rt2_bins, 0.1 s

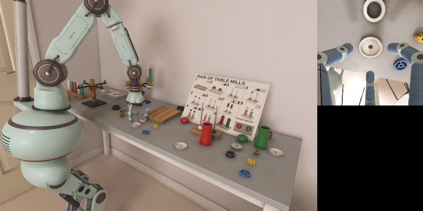R 281 -231 55, 0 0 -100, -23 -97 0, 70, tips 0 -43 146, 38 22 146, -37 22 147. Base. Camera -415 -940 475, 74 58 -33, 63 -78 3

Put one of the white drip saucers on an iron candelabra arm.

0 128 128 123 128 128 128 148 128 132 127 123 125 127 133 126 126 128 128 128
